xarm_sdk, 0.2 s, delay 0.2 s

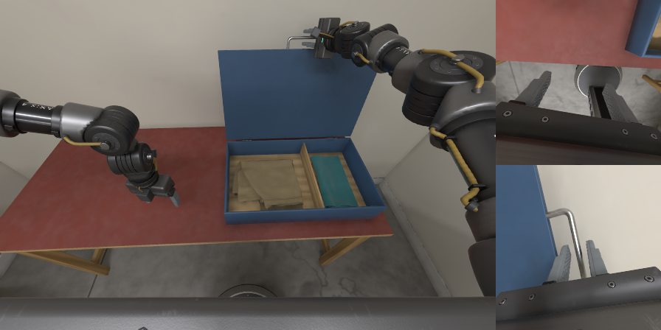R 927 -217 545, 86 44 -25, 27 1 96, 26. L 414 270 261, 0 0 -100, -13 -99 0, 84. Base. Head 0 52. Camera 126 0 813, 62 0 -79, 0 -100 0
right.set_servo_cartesian([926.6, -216.7, 545.2, 104.4, -6.5, 115.4])
right.set_gripper_position(204)
left.set_servo_cartesian([414.0, 270.3, 260.5, 179.9, 0.0, -7.6])
left.set_gripper_position(651)
base.move(0.0, 0.0, 0.0)
head.move(-0.1, 52.0)

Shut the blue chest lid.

right.set_servo_cartesian([934.1, -212.7, 542.7, 104.4, -6.5, 115.3])
base.move(0.1, 0.0, 0.0)
